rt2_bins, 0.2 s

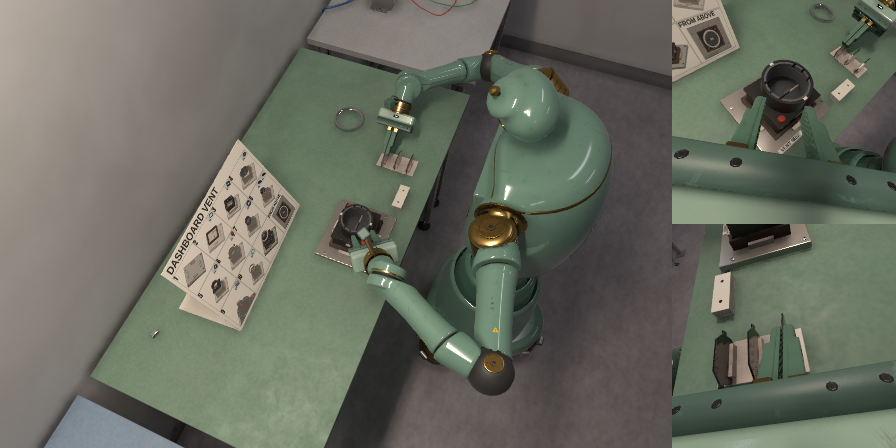R 454 -79 47, 0 82 -57, 100 0 0, 1. L 376 295 178, 52 -63 -57, -77 -64 0, 40. Base. Camera 133 892 1406, 23 -43 -87, -91 -40 -4

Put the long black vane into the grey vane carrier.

0 128 128 139 128 128 128 255 128 128 128 128 128 128 163 128 128 128
